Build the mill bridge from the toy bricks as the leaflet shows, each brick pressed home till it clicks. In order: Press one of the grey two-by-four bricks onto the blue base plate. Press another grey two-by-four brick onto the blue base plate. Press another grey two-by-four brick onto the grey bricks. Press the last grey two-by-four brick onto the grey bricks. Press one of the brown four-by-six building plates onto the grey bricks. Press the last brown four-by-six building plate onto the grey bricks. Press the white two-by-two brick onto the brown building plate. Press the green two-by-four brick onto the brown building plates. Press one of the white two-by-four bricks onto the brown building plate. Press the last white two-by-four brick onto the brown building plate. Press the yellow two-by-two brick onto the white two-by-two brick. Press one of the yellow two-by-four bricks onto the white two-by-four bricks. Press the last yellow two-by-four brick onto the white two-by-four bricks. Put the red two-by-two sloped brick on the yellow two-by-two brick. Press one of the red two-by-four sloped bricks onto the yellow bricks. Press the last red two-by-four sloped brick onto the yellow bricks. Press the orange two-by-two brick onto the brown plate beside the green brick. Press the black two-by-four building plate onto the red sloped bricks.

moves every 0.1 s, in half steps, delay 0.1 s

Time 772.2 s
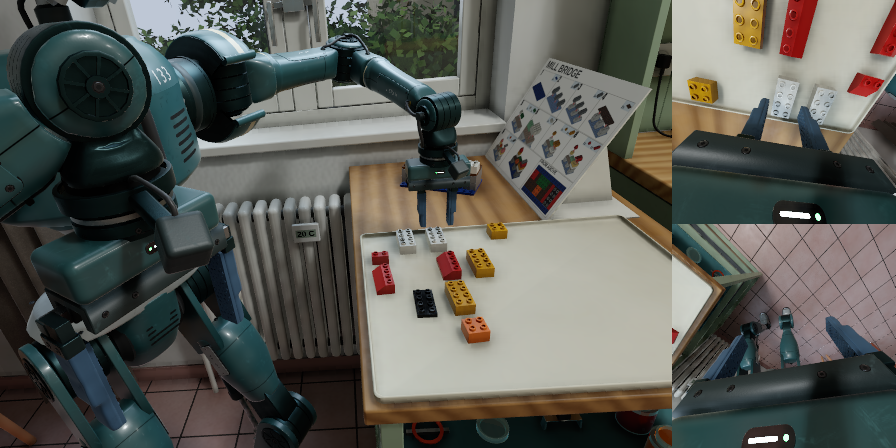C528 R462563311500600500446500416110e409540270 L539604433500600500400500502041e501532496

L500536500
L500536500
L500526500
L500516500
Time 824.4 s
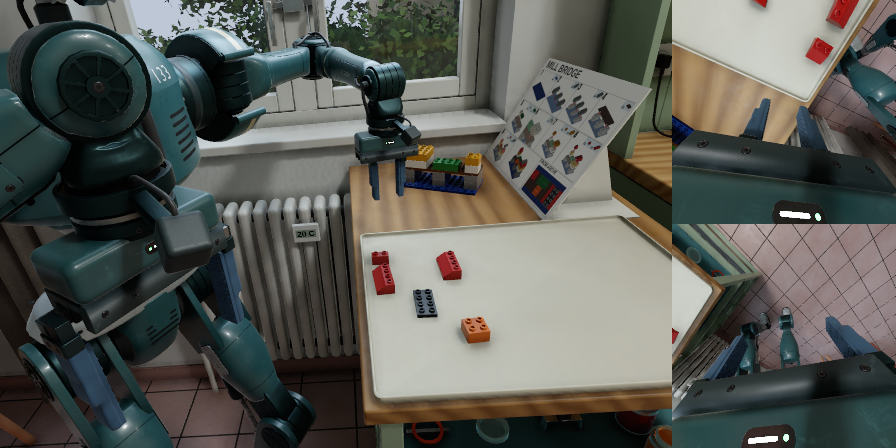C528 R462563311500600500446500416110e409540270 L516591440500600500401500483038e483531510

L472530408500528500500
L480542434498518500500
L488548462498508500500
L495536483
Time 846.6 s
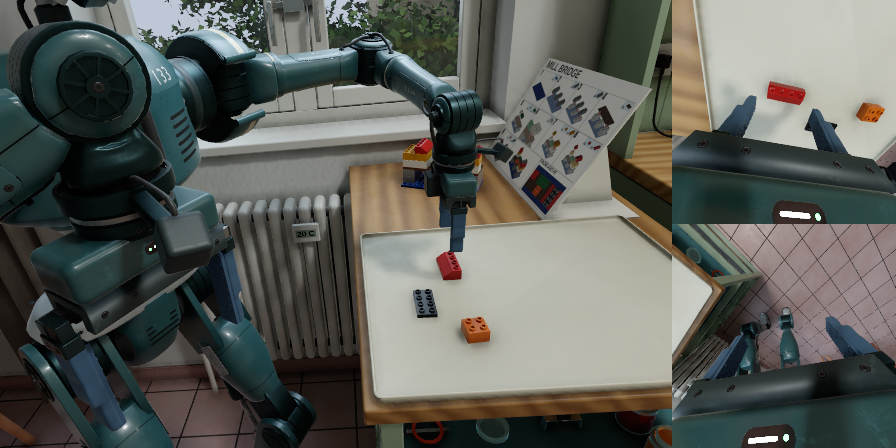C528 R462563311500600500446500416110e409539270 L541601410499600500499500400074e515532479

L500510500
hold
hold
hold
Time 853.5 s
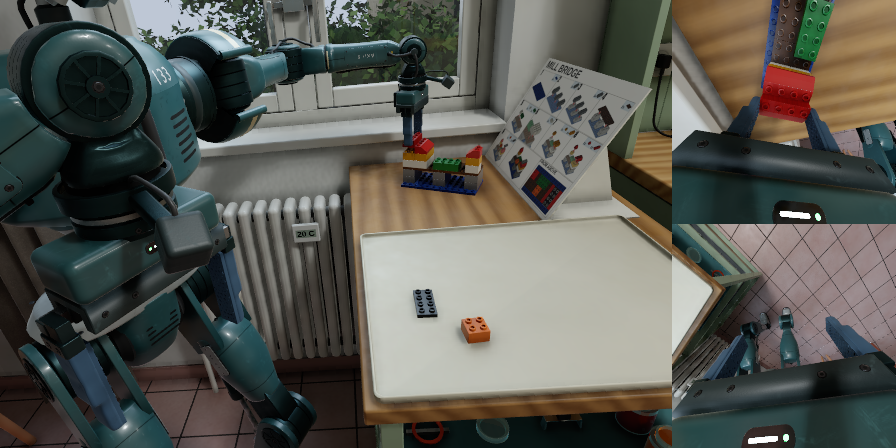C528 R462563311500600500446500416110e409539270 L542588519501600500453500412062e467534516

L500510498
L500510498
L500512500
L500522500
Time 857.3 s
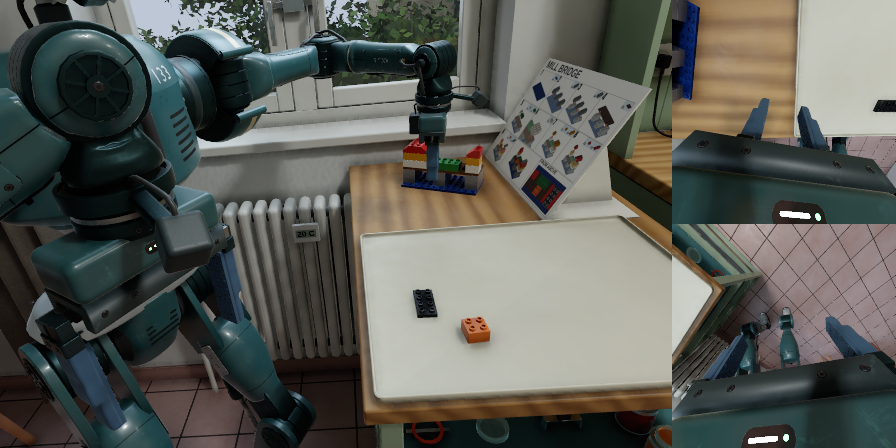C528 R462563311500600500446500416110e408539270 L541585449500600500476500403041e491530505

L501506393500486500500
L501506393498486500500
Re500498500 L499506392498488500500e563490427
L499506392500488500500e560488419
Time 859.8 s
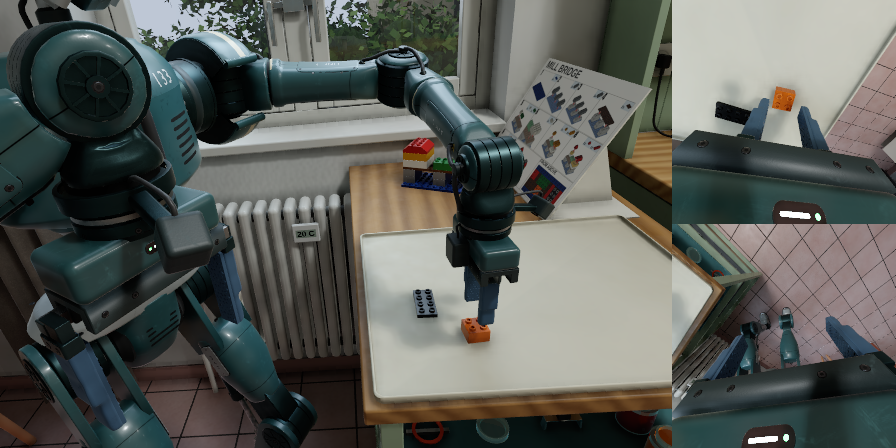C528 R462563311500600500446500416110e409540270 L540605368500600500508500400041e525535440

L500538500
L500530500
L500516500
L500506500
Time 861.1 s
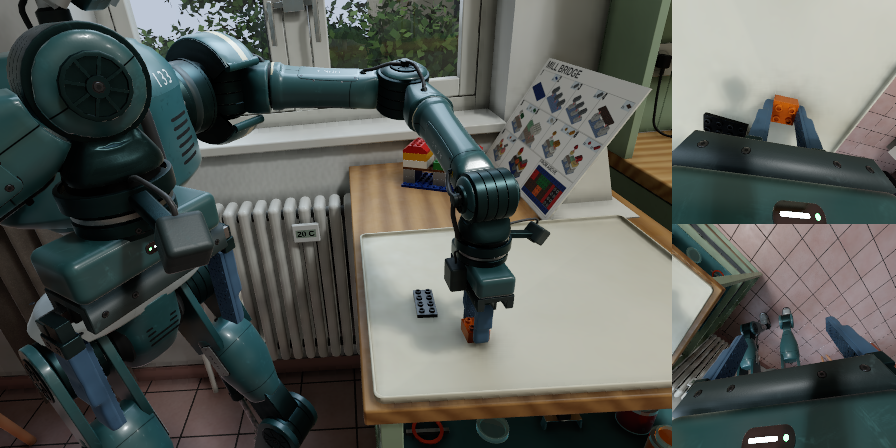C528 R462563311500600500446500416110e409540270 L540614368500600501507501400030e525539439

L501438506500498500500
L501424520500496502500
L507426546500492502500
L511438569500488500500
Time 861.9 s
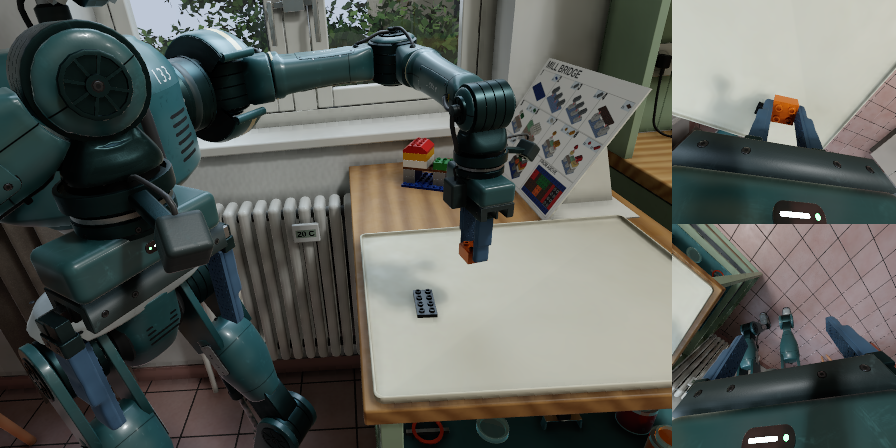C528 R462563311500600500446500416110e408539270 L543590388500600499520499402030e523528460

L517488604500476500500
L517490606500476500500
L515490604500478500500
L517488604500478500500
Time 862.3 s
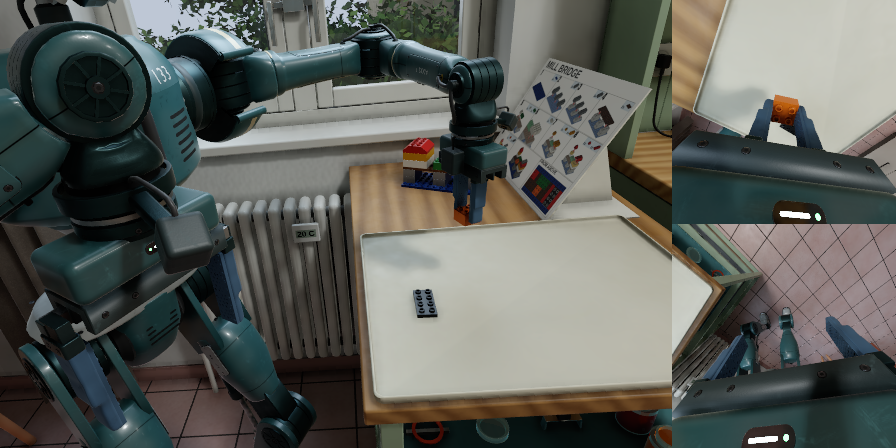C528 R462563311500600500446500416110e408539270 L548587411500600500538500407030e515528479

L517488604502476500500
L517488604502476500500
L517488604500478500500
L517488604500478500500
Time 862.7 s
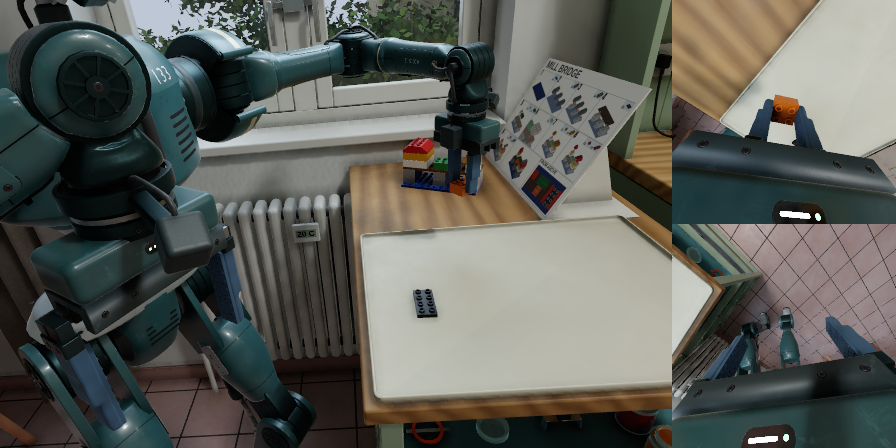C528 R462563311500600500446500416110e408539270 L552585434500600500554500416030e504529493

L517490604500476500500
L517490604500476500500
L517488604502476500500
L515488604502476500500
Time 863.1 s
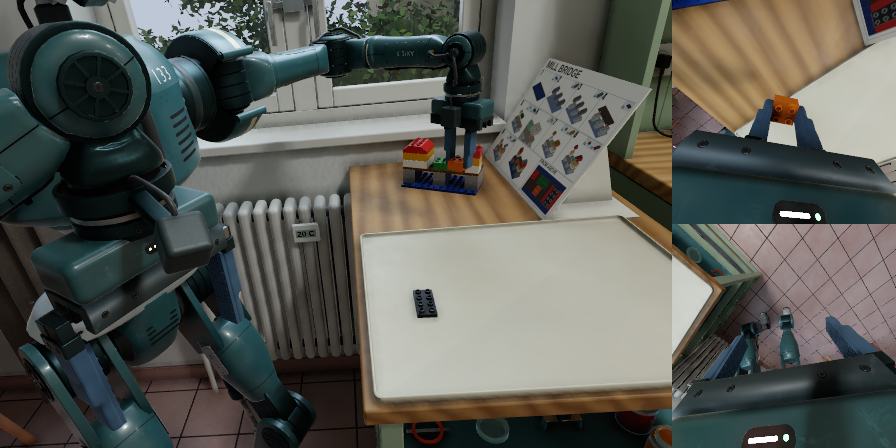C528 R462563311500600500446500416110e408539270 L556582458500600499568499427030e495530502

L515490604500478500500
L517490604500478500500
L517490604502478500500
L517490604502478500500
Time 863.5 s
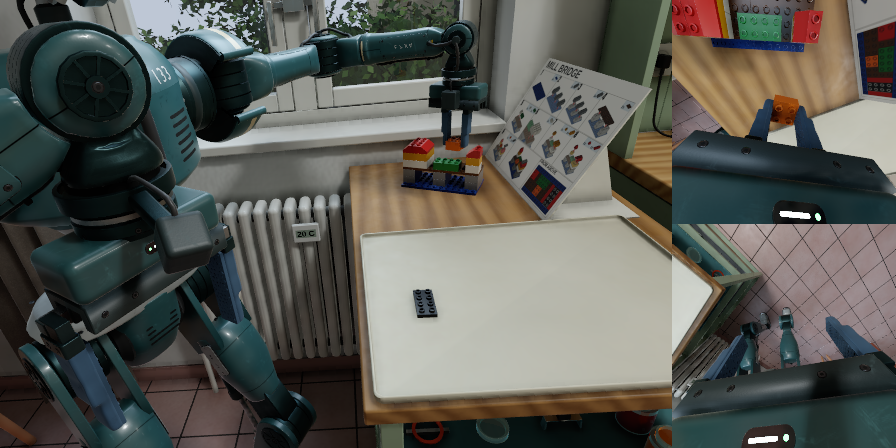C528 R462563311500600500446500416110e408539270 L560580481500600499580500440030e489530506

L517494604500482500500
L518502600500486498500
L514514577502492498500
L510524550
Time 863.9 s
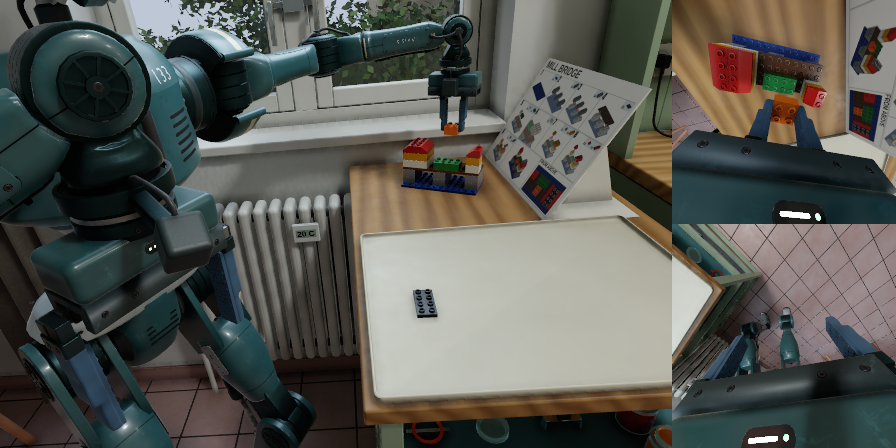C528 R462563311500600500446500416110e408539270 L564578504500600499588500452030e489530506

L506524525
L503518507
L500512500
L500508498
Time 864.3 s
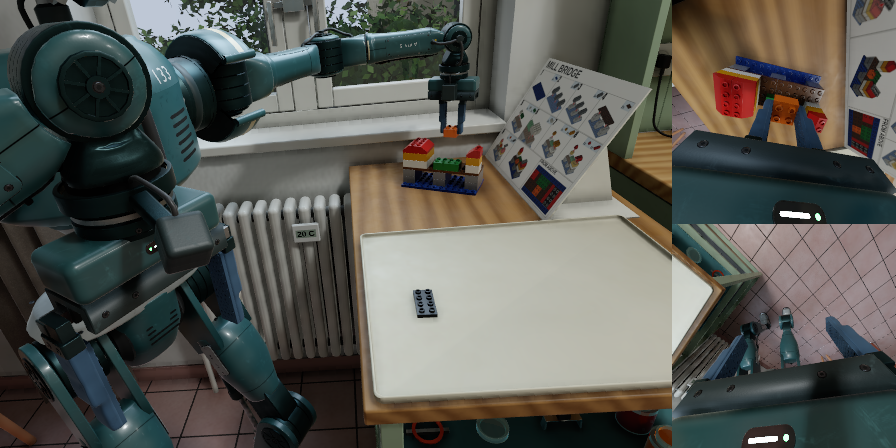C528 R462563311500600500446500416110e408539270 L565583511500600500588500452030e490530506

L500504500500498500500
L500502500
hold
hold
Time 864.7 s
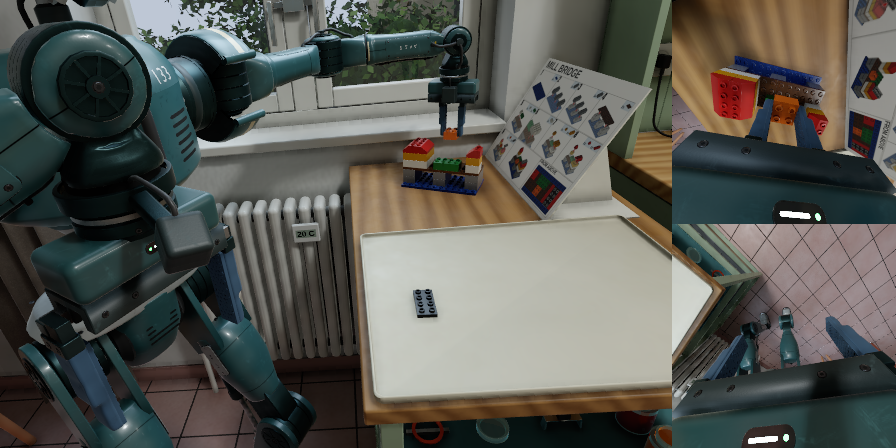C528 R462563311500600500446500416110e408539270 L565584511500600500588500453030e490530506

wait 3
L502522500
L502544498500502500500
L502552498
L500548500
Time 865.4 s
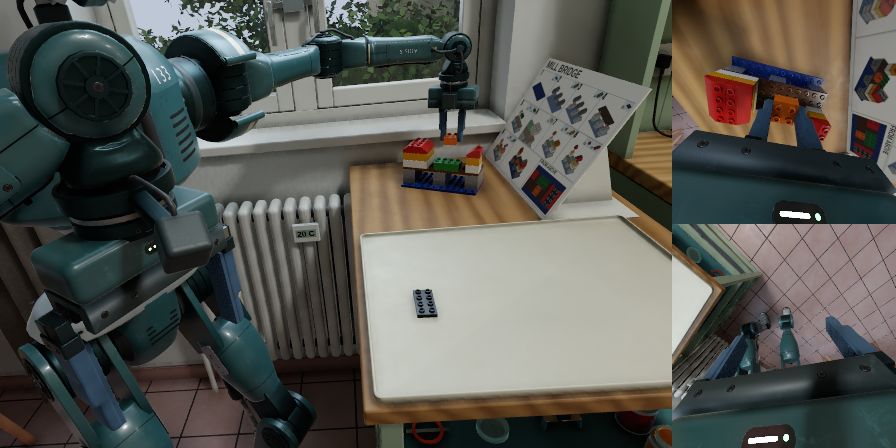C528 R462563311500600500446500416110e408539270 L565589511500600500588500453030e490530505

L500534500
L500522500
L500516498
L498514498
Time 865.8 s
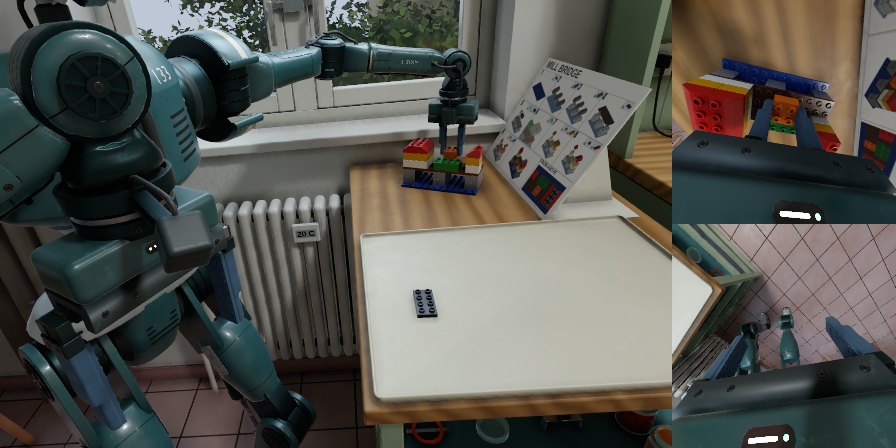C528 R462563311500600500446500416110e408539270 L565597511500600500588500452030e491531505

L500512500
L500510500
L500510500
L500512500
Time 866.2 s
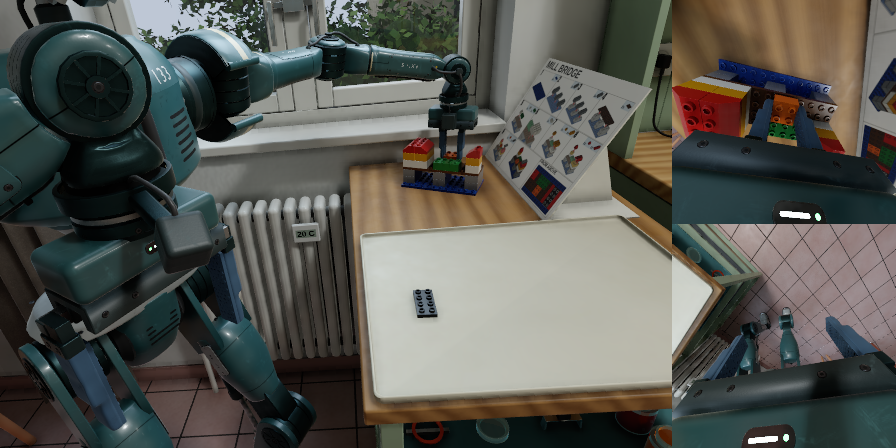C528 R462563311500600500446500416110e408539270 L565600511500600500588500452030e491531505

L500520500
L500530502
L500534500500500500500
L500538500502500498500
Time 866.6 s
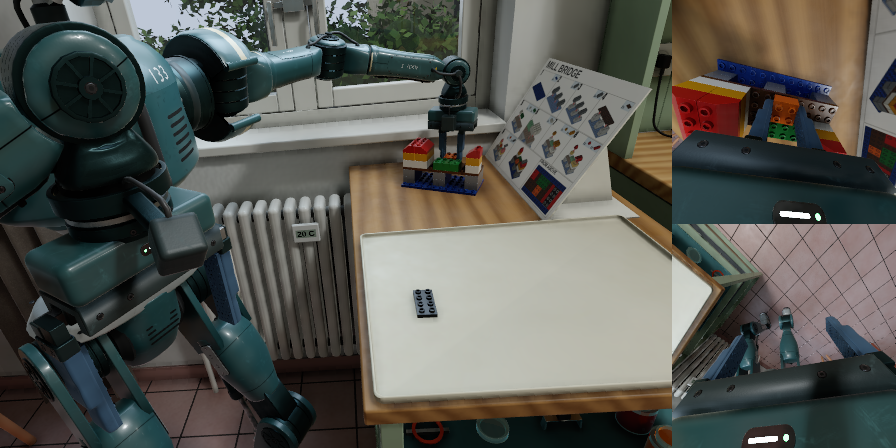C528 R461563310500600501446501416110e408539270 L565601511501600501588500453031e492531504

L500538500498502502500
L500536500495502503500
L500530502
L500522502500500502500
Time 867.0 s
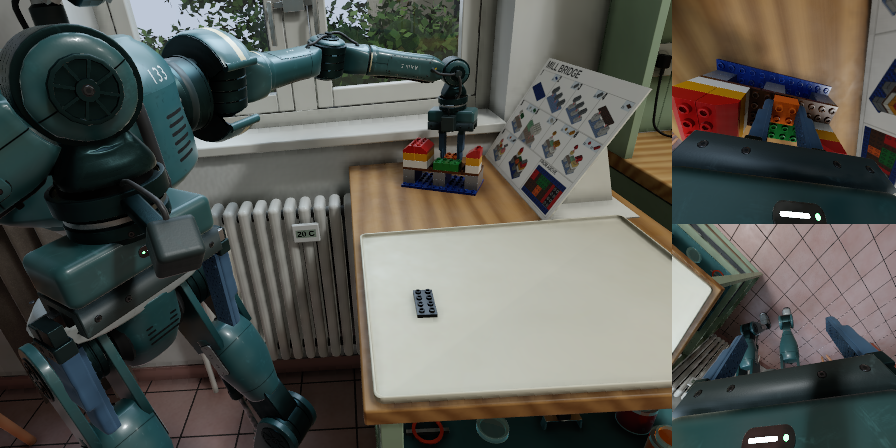C528 R461563310500600501446501416110e408539270 L565601511501600500588499453031e492531504

hold
L500514500
hold
hold
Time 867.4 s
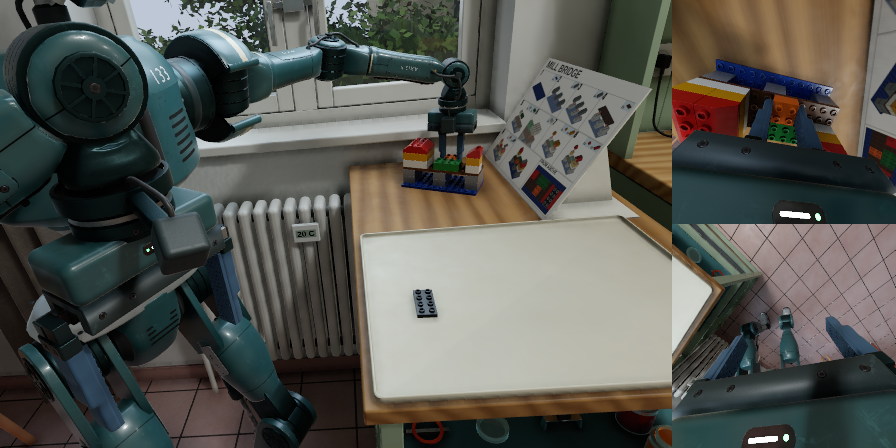C528 R462563311500600500446500416110e408539270 L565602511501600500588499453031e492531505

L500522500500502498500
L500530498501502496500
L500534498502502498500
L500538498504502499500
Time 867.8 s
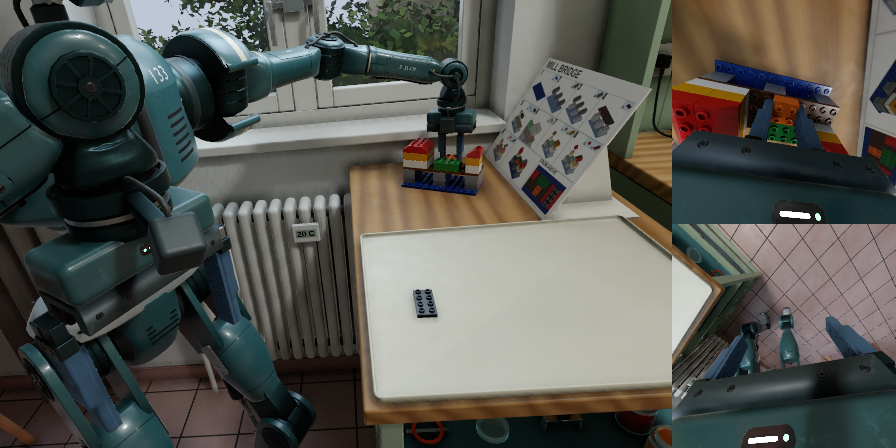C528 R462563310500600501446501416110e408539270 L565602511503600501588498453031e491531505

L500538498500502500500
L500536498495502503500
L500528498
L500518500500502502500
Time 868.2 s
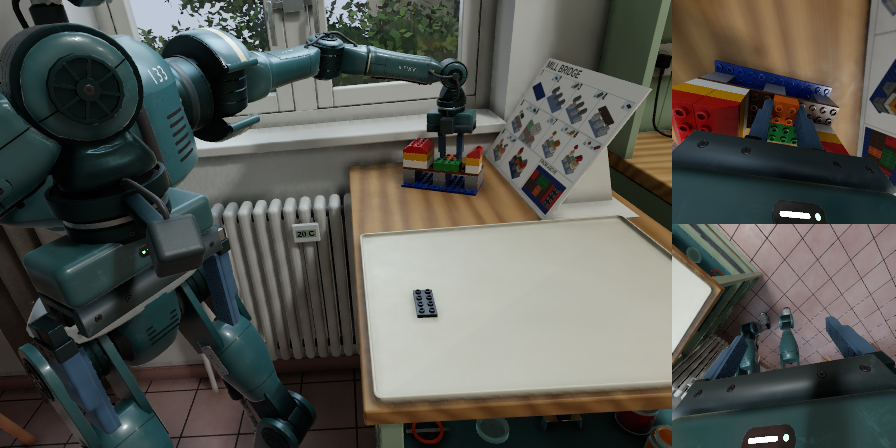C528 R461563310500600501446501416110e408539270 L565602511503600501588498452031e491531505

L500516500
hold
hold
L500508498
L500502498500502502510
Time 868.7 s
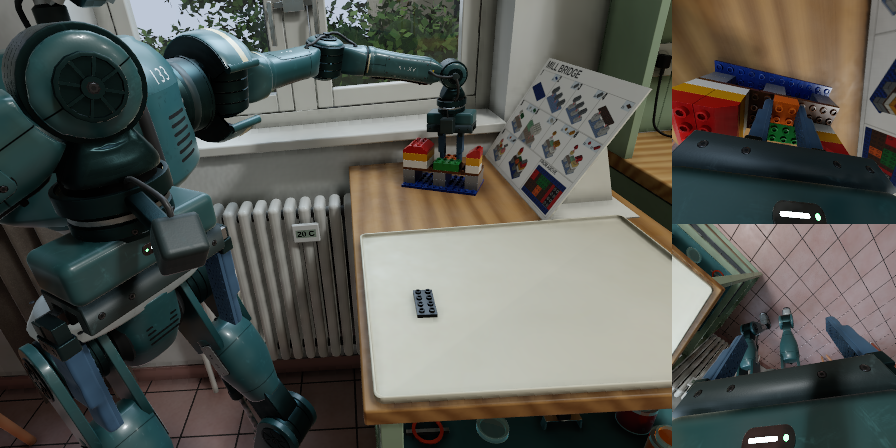C528 R462563311500600500446500416110e408539270 L565602511503600501588498452031e490531505

L500500498500502502509
hold
hold
L500498500
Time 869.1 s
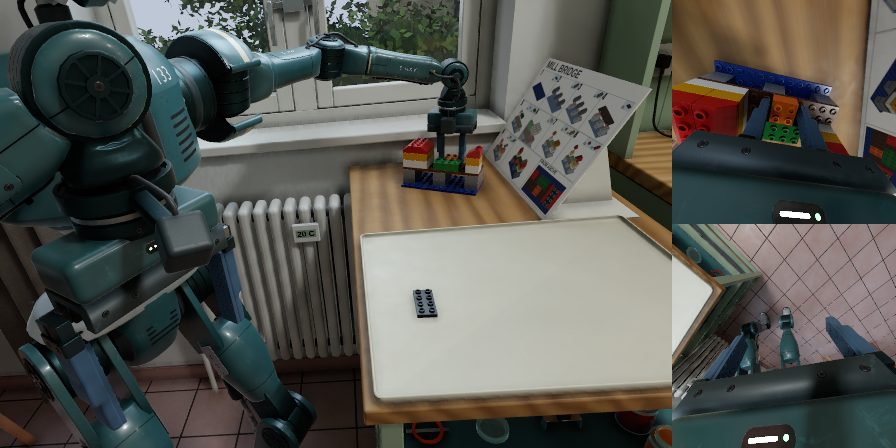C528 R462563311500600500446500416110e408539270 L565602510502600501588499452040e490531505

L500486500
L500466500
L500442500
L500426498
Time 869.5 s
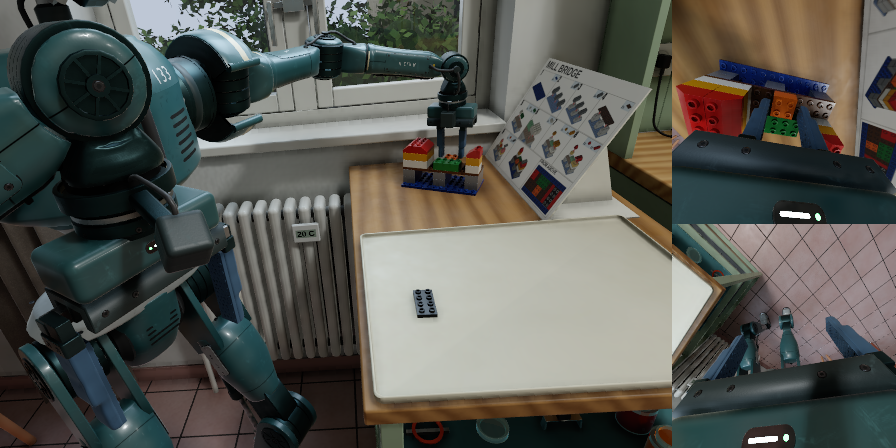C528 R462563311500600500446500416110e408539270 L565597510502600501588499452040e490531506

L494434487
L489454470500502500534
L481474440500508500500
L475488417500514500500
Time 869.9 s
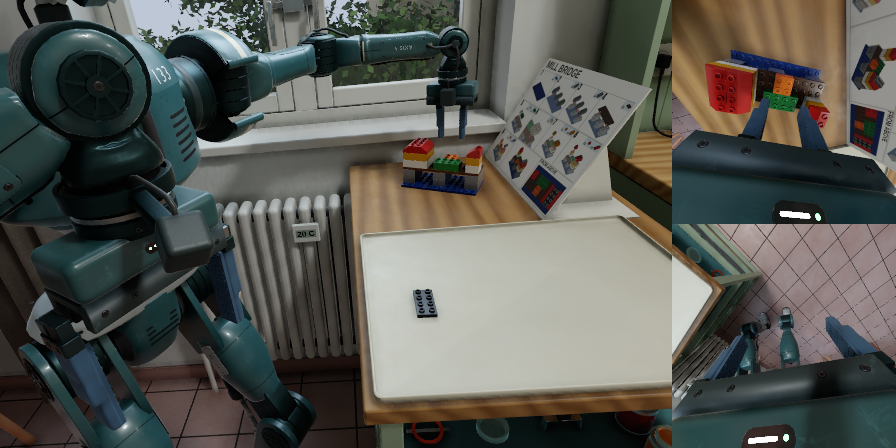C528 R462563311500600500446500416110e408539270 L563584505503600501587498450045e487530507

L471498404500520502500
L469504402498524502500e493504505
L470508400498528502500e500506502
L469508402500528502500e507502497
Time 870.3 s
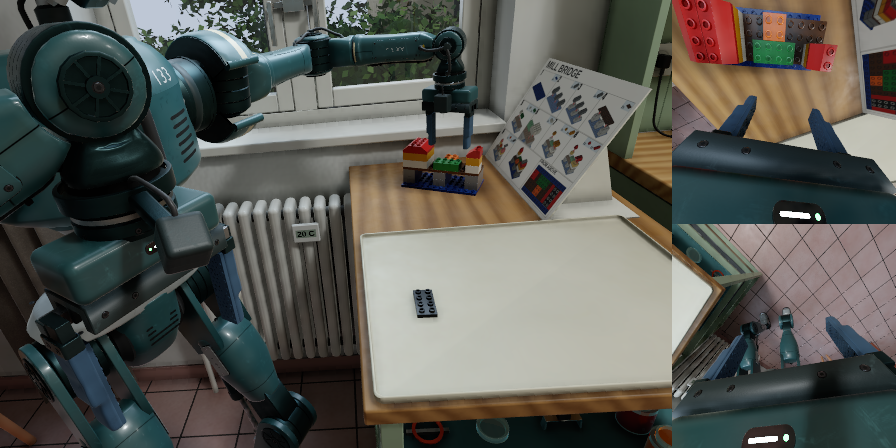C528 R462563311500600500446500416110e408539270 L557583485503600501578498437074e484529509

L470508400500528502500e513500494
L469510402500528502500e520500489
L469510402500530502500e525502486
L469508402498530502500
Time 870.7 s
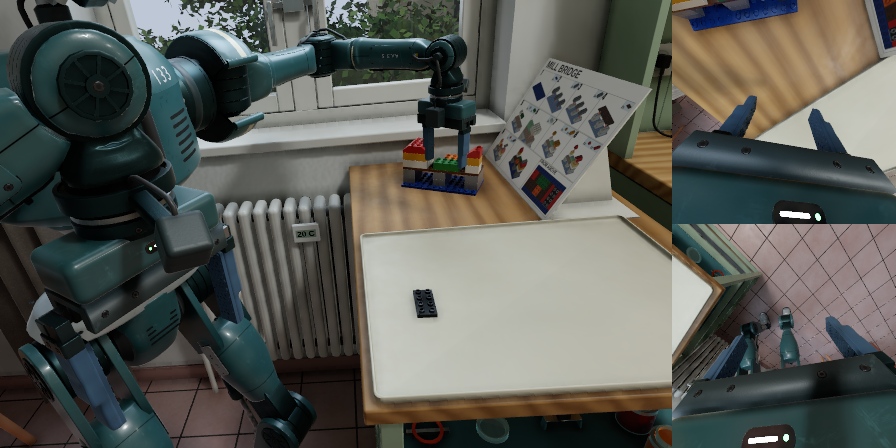C528 R462563311500600500446500416110e408539270 L549585460502600501560499420074e489530506

L469508402498528502500
L469508402500528500500
L469508402500528500500
Re502500500 L469506402500528502500e550500457
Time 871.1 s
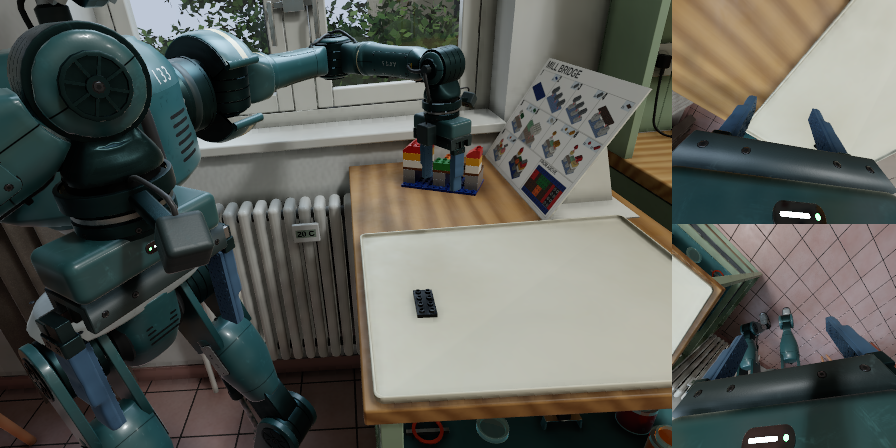C528 R462563311500600500446500416110e408539270 L543587441502600500543499410074e495531502

L469506402500528502500
L471506402500528500500
L469510404500528500500
L469508402500528502500
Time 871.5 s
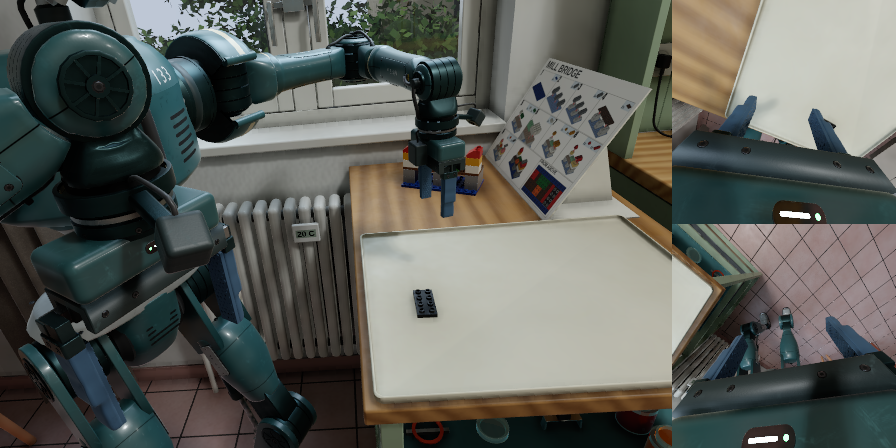C528 R462563311500600500446500416110e409539270 L536588419501600500523500403074e507531491

L471510402500528502500
L471516404500528500500
L472528410500524500500e537510425
L475538419498516500500e528512426
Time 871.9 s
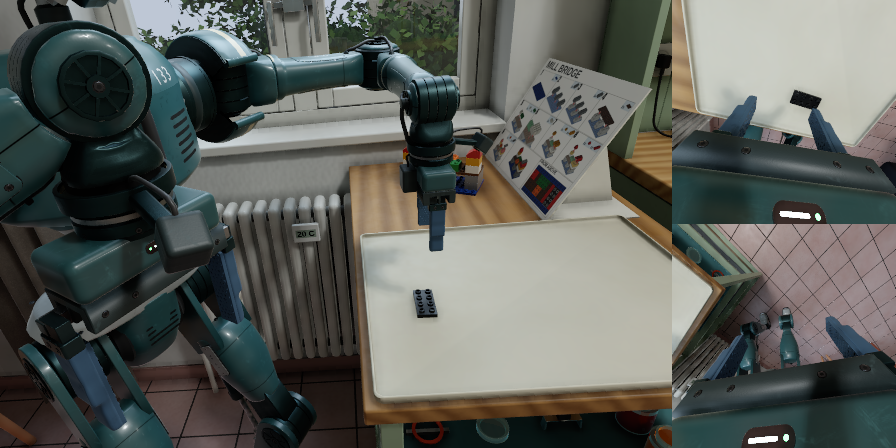C528 R462563311500600500446500416110e409539270 L529592398500600500501500400074e517533474

L483548444498510500500e519516448
L491552470
L498536488
L500520498500500500500
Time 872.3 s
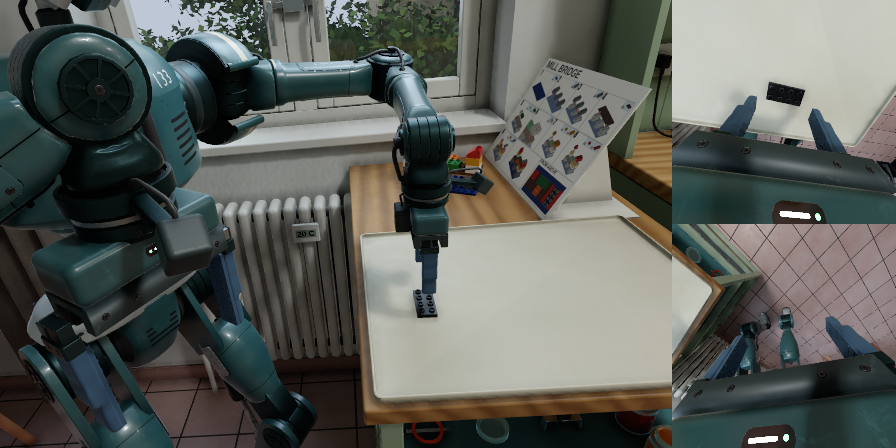C528 R462563311500600500446500416110e409540270 L525602387500600500495500400074e522537462

L500512502
hold
hold
hold
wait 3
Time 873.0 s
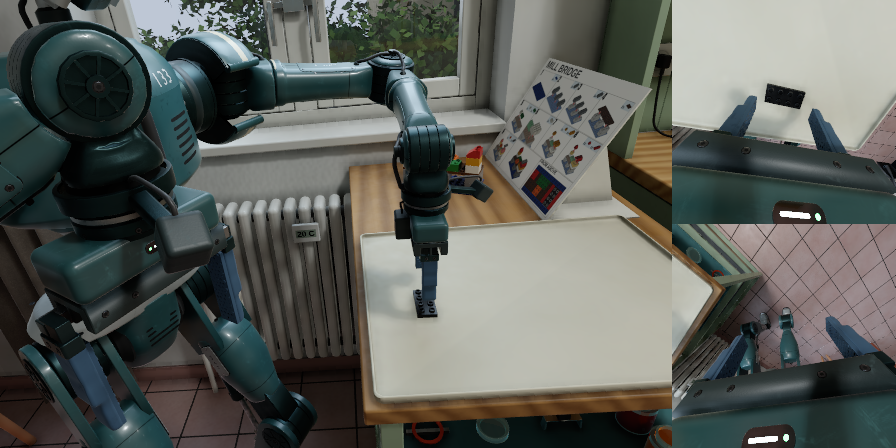C528 R462563311500600500446500416110e409540270 L525604387500600500495500400074e522538461

L500518498
L498534498
L498544498
L500542500
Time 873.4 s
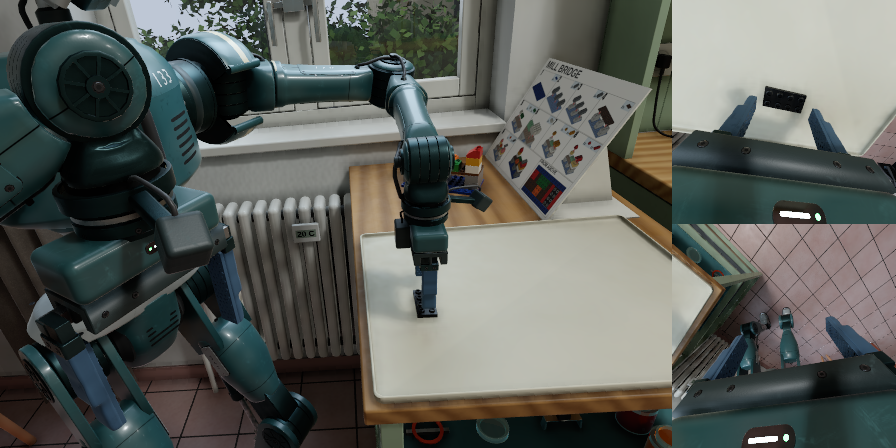C528 R462563311500600500446500416110e409540270 L525609387500600500495500400074e522539461

L500532500
L500520500
hold
hold
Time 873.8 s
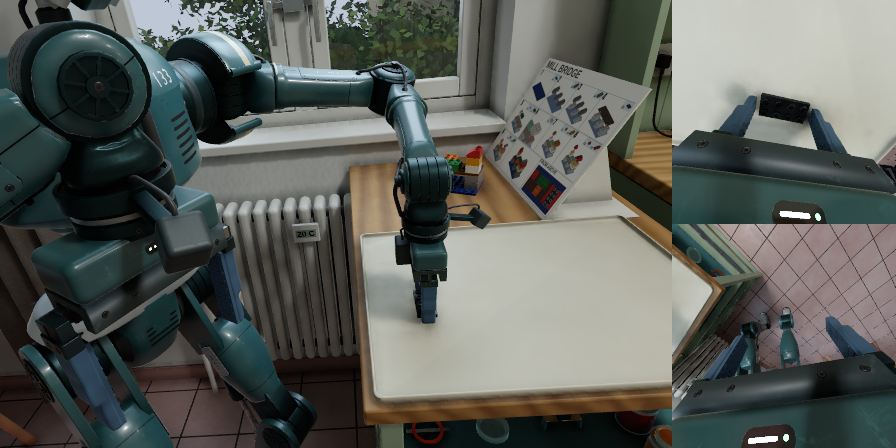C528 R462563311500600500446500416110e409540270 L525615387500600500495500400074e522543460

L500500500500500500460
L500500500500500500460
L500500500500500500460
L500500500500500500460
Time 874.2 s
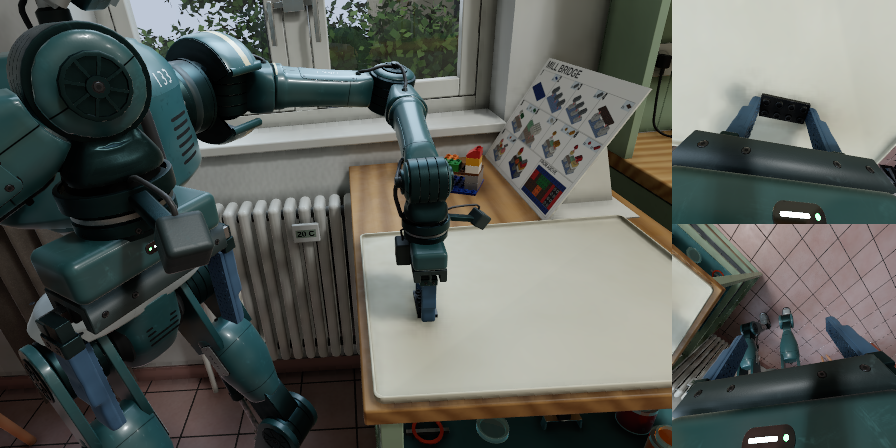C528 R462563311500600500446500416110e409540270 L525615387500600500495500400063e522543460

L500500500500500500490
L500500500500500500490
L500500500500500500490
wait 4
L500484500
L500462502
L501436508
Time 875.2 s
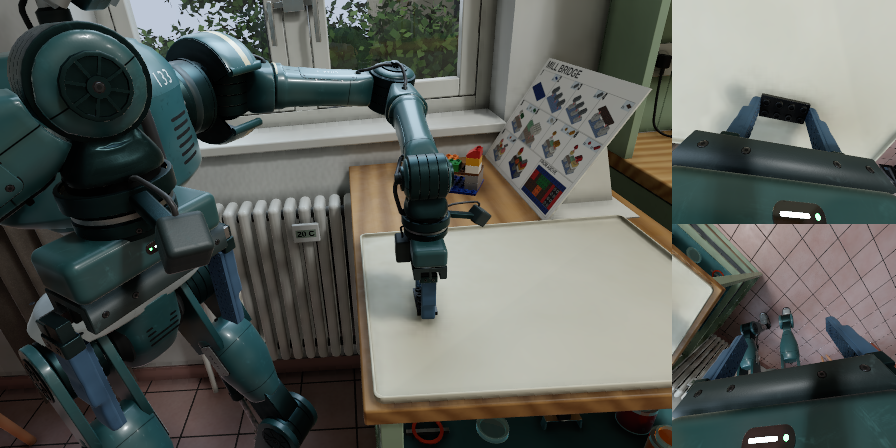C528 R462563311500600500446500416110e409540270 L525612387500600500495500400063e522542460

L501420518500502500500
L506420539500504500500
L510432564500506500500
L513448583500510500500e467470578
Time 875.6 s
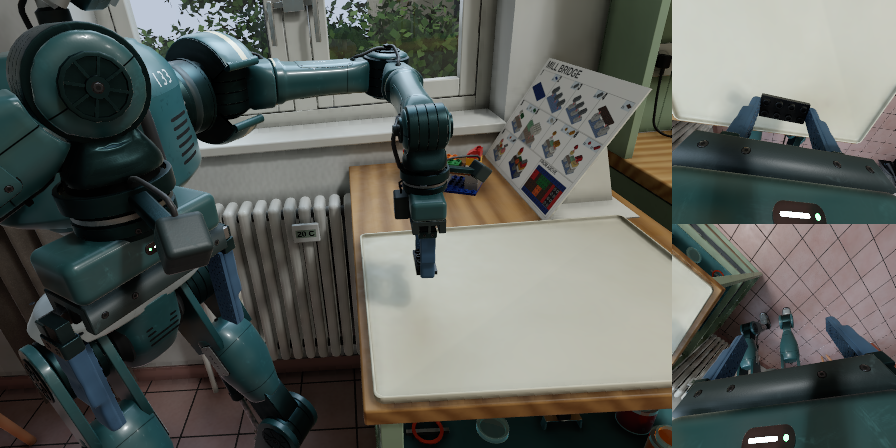C528 R462563311500600500446500416110e409540270 L526596393500600500493500400063e521536466

L513464595500510502500
L514476602502510502500
L515482604502512500500
L515484604500512500500
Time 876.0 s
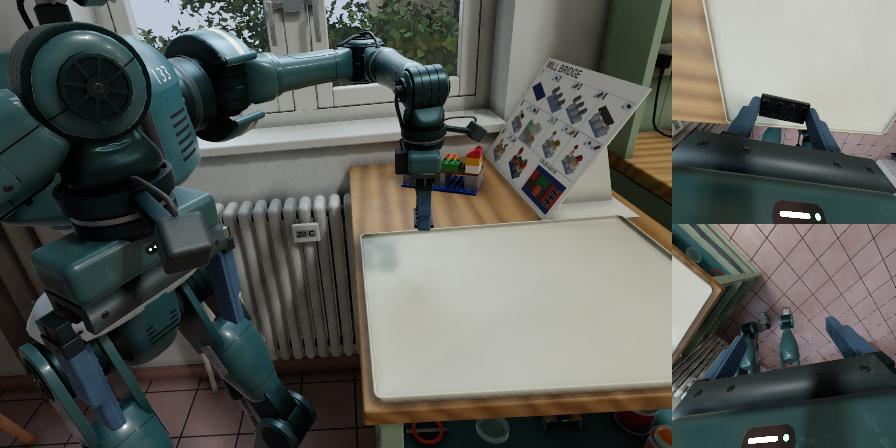C528 R462563311500600500446500416110e408539270 L530588415500600500485500401063e511531485

L513486604500510500500
L513486604502510500500
L515486604502512500500
L515486604500512500500
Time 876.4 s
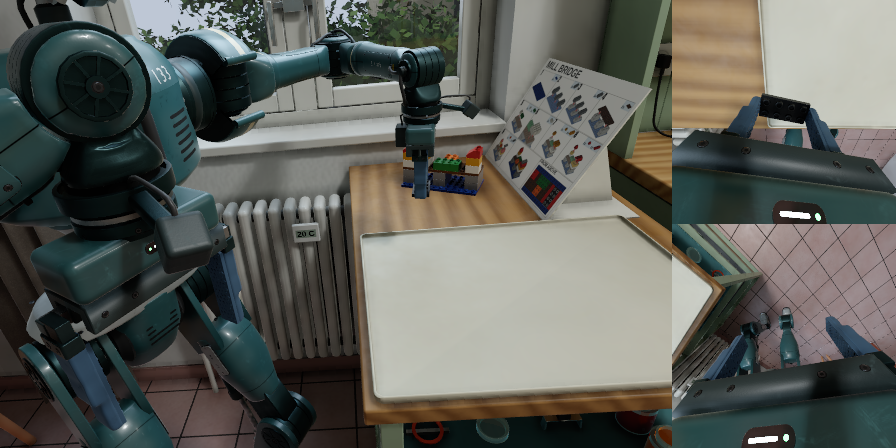C528 R462563311500600500446500416110e408539270 L533585438500600500476500403063e496530501

L515486604500510500500
L515486604500510500500
L516486602500512500500e447502528
L515486604502512500500e454506523
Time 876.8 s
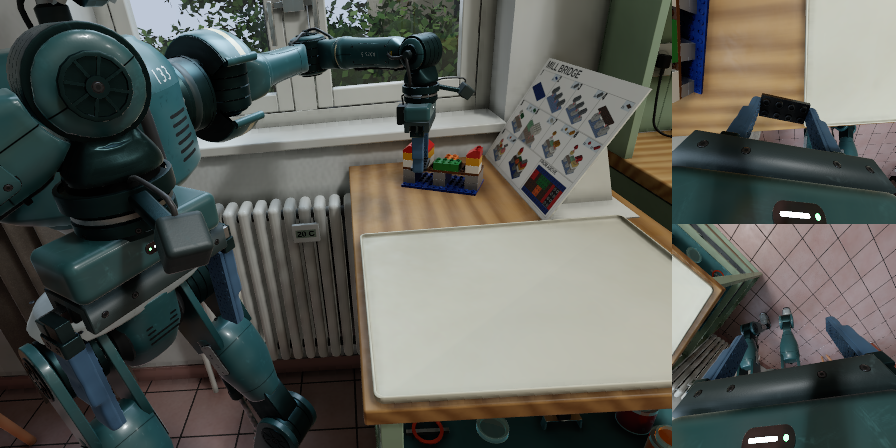C528 R462563311500600500446500416110e408539270 L537581464500600499467499406063e479530512

L515486604502512500500e461504518
L515486604500510500500e467502513
L515486604500510500500e474502510
L515486604502512500500e481502505
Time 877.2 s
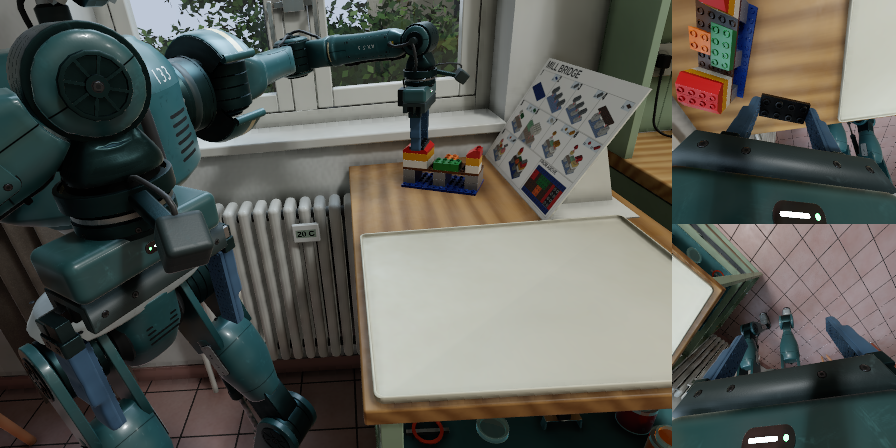C528 R462563311500600500446500416110e408539270 L541578487500600499459499409063e471530515

L515486604502512500500
L516492602500508498500
L514500598500506498500
L511512579502504500500
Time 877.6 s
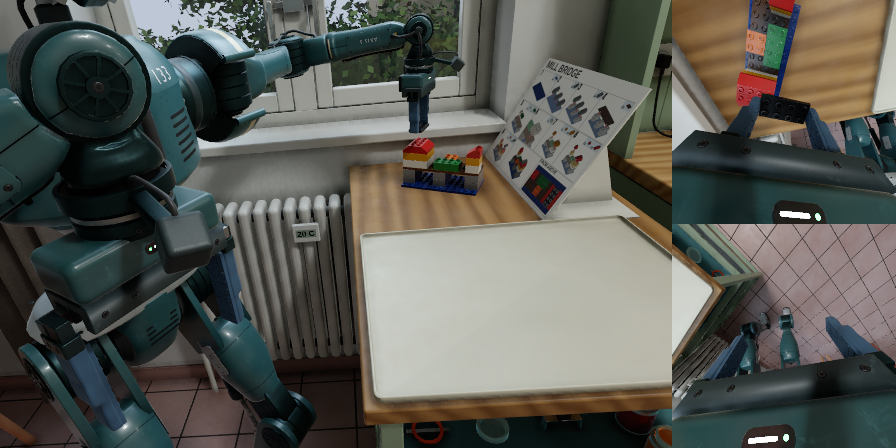C528 R462563311500600500446500416110e408539270 L544576507500600499454499411063e470530515

L510524552502502500500
L506524523
L501516504
L500510500
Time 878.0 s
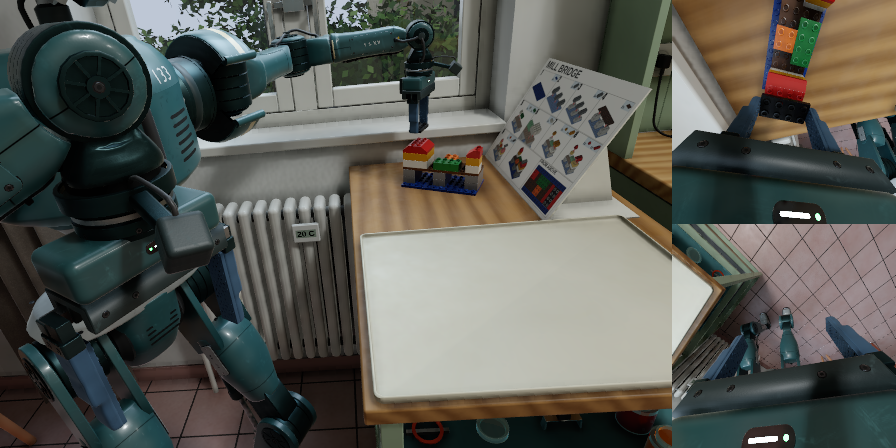C528 R462563311500600500446500416110e408539270 L546580517500600500452500412063e470529515

L500508500
hold
L500502498
hold
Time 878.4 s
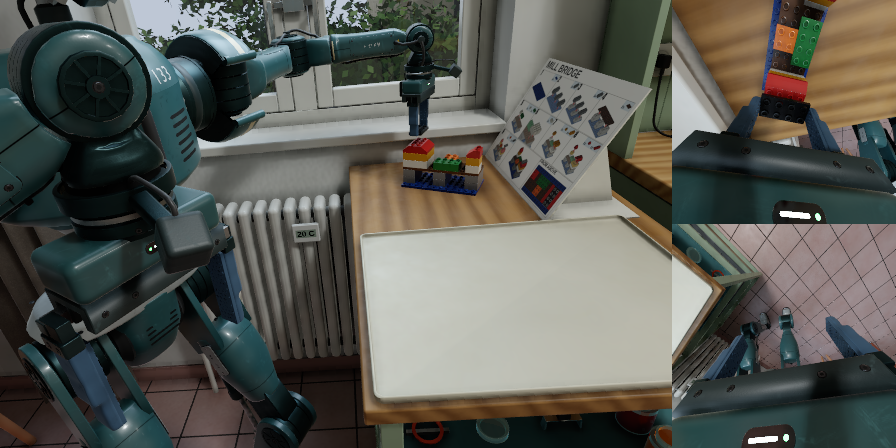C528 R462563311500600500446500416110e408539270 L546582516500600500452500412063e470529515

L500502500
hold
hold
hold
L500510500
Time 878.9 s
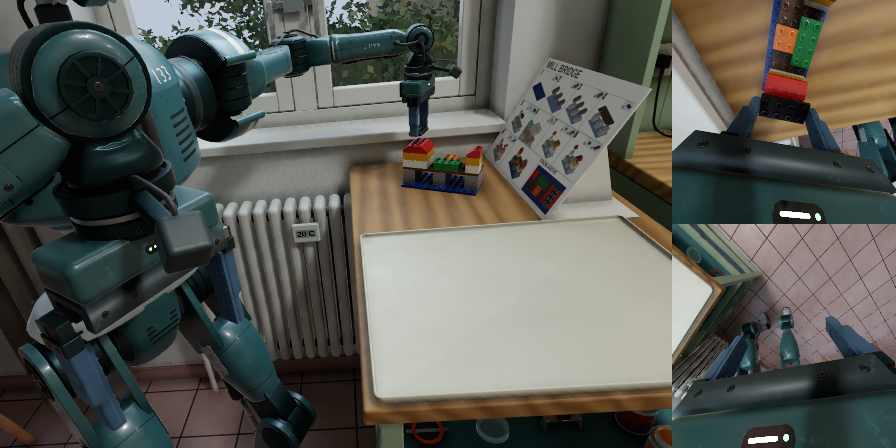C528 R462563311500600500446500416110e408539270 L546582516500600500452500412063e470529515

L500522502e500508502
L502526502
L502522500
L500516498
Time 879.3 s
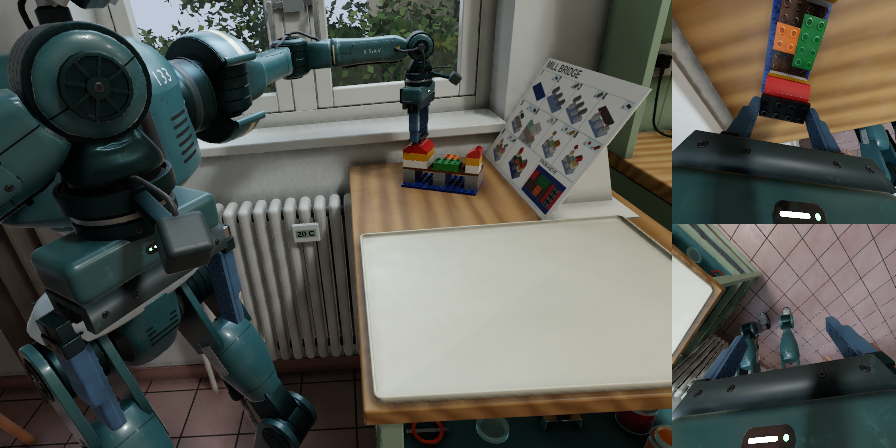C528 R462563311500600500446500416110e409539270 L546586517500600500453500412063e470530515

L500514500
L500522500
L500534500500500500500
L500538502498500500500
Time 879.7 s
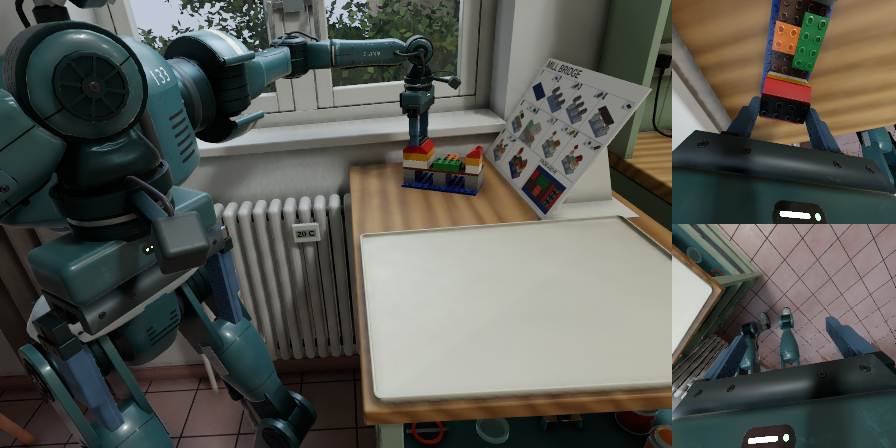C528 R462563311500600501446500416110e409539270 L546589517501600500452501412063e470530515

L500538502498500500500
L500538502501500504500
L500536502503500509500
L500526502501500506500
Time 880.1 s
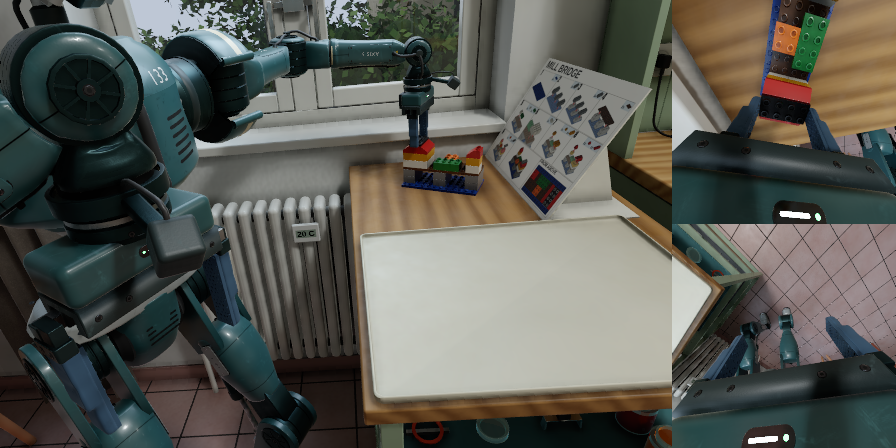C528 R461563310500600501446501416110e408539270 L546589517502600500452501412063e470530515

L500516502500500502500
L500514502
hold
hold
L500506500
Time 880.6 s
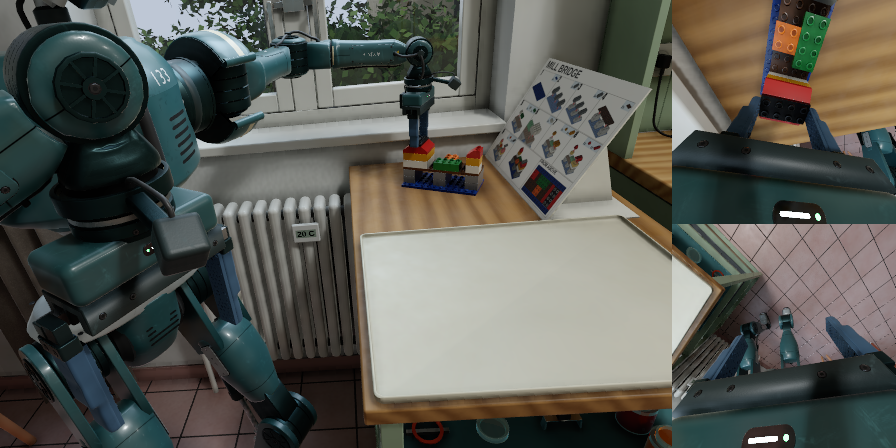C528 R462563311500600500446500416110e409539270 L546589517501600500452501412063e470530515

L500502500500500502510
L500500500500500502509
hold
hold
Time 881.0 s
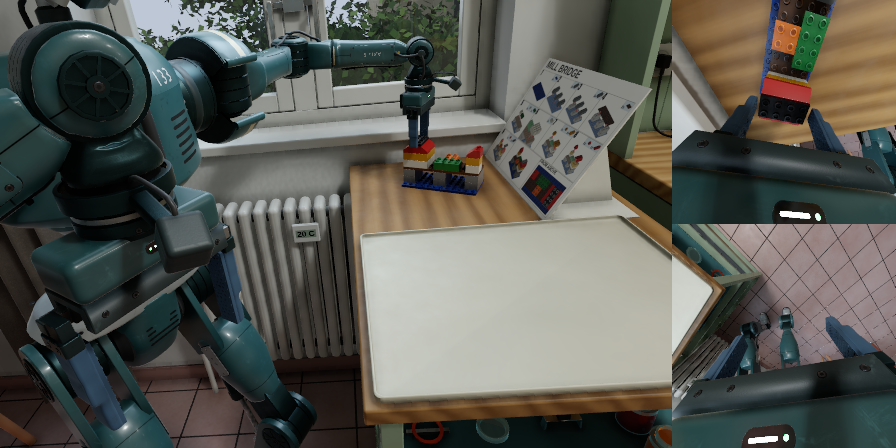C528 R462563311500600500446500416110e409539270 L546589517500600500452500412072e470530515

L500496500
L500484500
L498466500
L491438494e491502505
